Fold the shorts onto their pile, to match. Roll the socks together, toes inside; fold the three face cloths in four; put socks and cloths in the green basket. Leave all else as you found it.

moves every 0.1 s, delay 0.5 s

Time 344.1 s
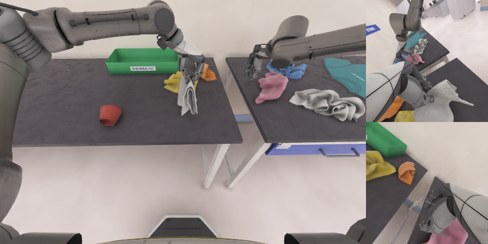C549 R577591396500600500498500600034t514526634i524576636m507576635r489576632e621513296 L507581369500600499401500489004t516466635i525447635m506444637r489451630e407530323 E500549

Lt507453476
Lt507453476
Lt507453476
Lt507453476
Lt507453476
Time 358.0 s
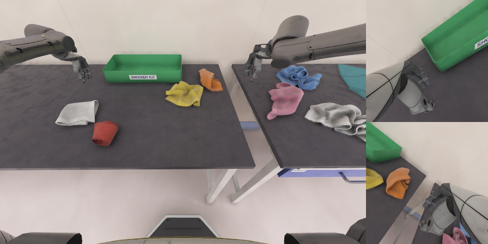C549 R577591396500600500498500600034t514526634i524576636m507576635r489576632e622513296 L368604412502599486509486401040t514478634i525422635m506421635r489421632e376541306 E500549

R497500489500498500500t500505500i500497500m500498500 L539491474504518499500t500497500i500501500
R496501489500498500500t499495502i500503501m500500501 L539492475504518498500t501486497i499507499m500504499e488492483
R496502489500498500500 L539493478504518498500t500499500i500501500m500500501
R496501488500498500500 L539494480504518498500t500494499i500503500m500502500
R495501489500498500500 L538495482504518498500t499507501i500498501m500498500
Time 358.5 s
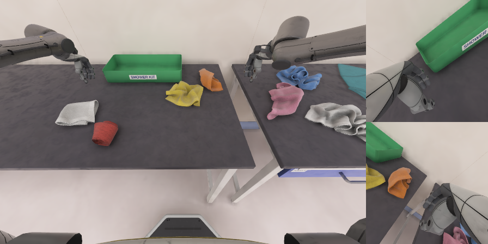C549 R576591393500600500497500600028t515529633i524572635m507574635r489574632e623513295 L375603407500599488497488401034t514475634i525424635m506425635r489425632e370538299 E500549

R495501489500498500500 L537496485503518499500t499504501m500499500
R495501490500497500500 L537498489502519499500t499505501
R495501490500497501500 L537499491501519499500
R495501491500497501500 L536499492500518499500
R495501491500497500500 L534500492500518499500e510502514
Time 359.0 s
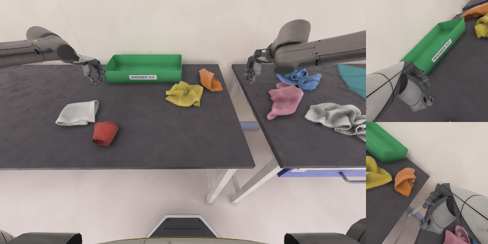C549 R574592388500600500493500600029t515528634i524573635m507573635r489574632e625513293 L395599396499600497466496406024t516468633i525428635m506427636r489425632e363534290 E500549

R494500491500497500500 L533500493499518500500
R494500491500498500500 L532500493500518500500
R494501491500498500500 L532500494500518499500
R494501491500497500500 L532500494500518499500
R494501492500497500500 L532501494499518500500
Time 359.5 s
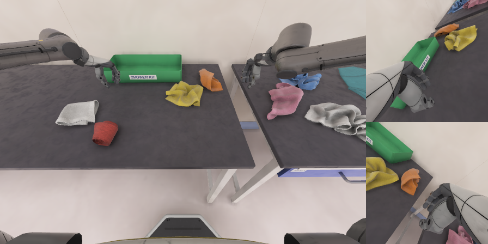C549 R571593384500600500489500599029t515528634i525573635m507574635r489574632e627513290 L414599391499600501438500422029t515472634i524427635m506426636r489425632e364536291 E500549

R494501491500497500500 L532501494500518500500
R493501491500497500500e498499502 L532501495500519500500
R492501491500497500500e497498502 L532501496500519500500
R492501491500497500500 L533502497500518500500e524507522
R492502491500497500500 L534502497500518500500e526506522
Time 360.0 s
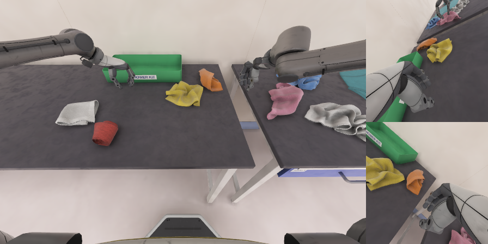C549 R568594379500600500484500599029t515528634i525573635m507574635r489574632e628514289 L430599388500600501416500446029t515472634i524427635m506426636r489425632e369538298 E500549

R492502490500497501500 L535502497500518500500
R491503489499497501500 L536503497500518500500
R491503489500497500500 L537504498500518500500
R489503488500496500500 L540505499500518500500
R488504487500495500500 L544511501500517500500e545511525
